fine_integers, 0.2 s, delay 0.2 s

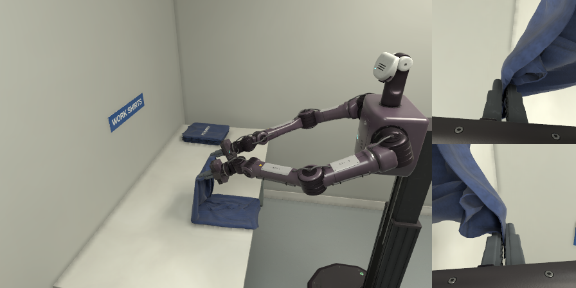R 833 -104 1090, 91 0 -41, 41 0 91, 3. L 837 107 1091, 91 1 -40, -40 0 -91, 4. Base. Camera 463 1267 1909, 22 -86 -47, -97 -23 -4
83256,-10427,109025,15075,15153,9779,341,83656,10664,109082,-15149,15027,-9799,446,0,0,0

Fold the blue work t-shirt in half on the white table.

81695,-10679,107626,15083,15159,9776,60,82087,10511,107692,-15152,15032,-9796,275,-7,2,0
